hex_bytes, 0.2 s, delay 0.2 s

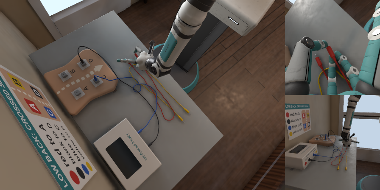R 57 783 461, -38 70 60, 37 72 -59, 19, tips 0 -33 147, 113 -37 129, 7 7 148, -6 6 147, -113 -37 129. Base. Camera 804, 11 95 28, 99 -11 0

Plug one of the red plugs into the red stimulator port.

7FE8117CE8F78037FEE5E800800800800800800800800800800800800800800800800800800
